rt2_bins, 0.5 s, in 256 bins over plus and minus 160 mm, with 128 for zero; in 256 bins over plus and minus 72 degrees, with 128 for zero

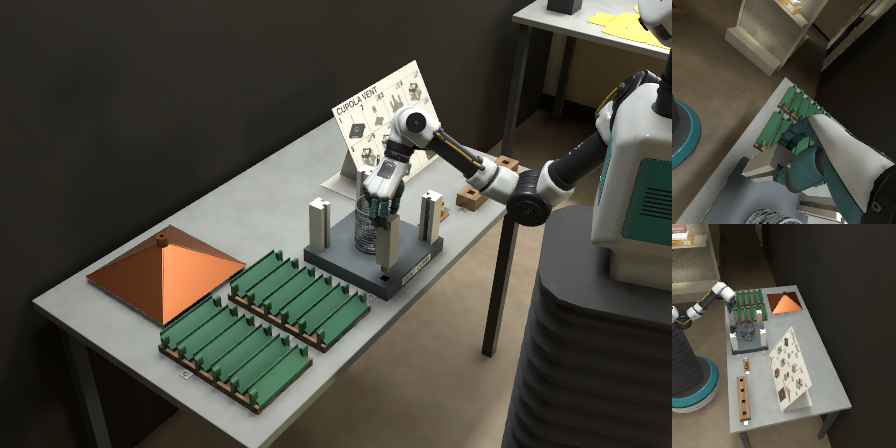R 489 -191 215, -2 -3 -100, 31 95 -3, 25, tips 15 27 124, 24 67 126, 6 67 125, -10 43 56, -22 41 51. Base. Camera 178 1204 1222, 24 -78 -58, -95 -30 1

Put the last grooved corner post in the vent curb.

0 128 128 121 128 127 128 229 128 128 128 128 128 128 128 128 128 128 128 128 128 128 128 128 128 128
